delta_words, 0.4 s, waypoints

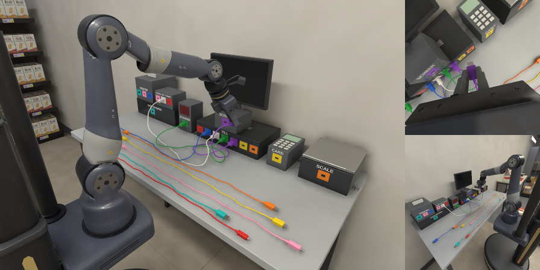R 118 363 865, 43 88 19, 40 0 -92, 20. Base. Camera 551, 0 44 90, 100 0 0

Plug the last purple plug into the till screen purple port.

R left 47 up 19 away 110 ccw 24 tipleft 1 close 20 B500500500
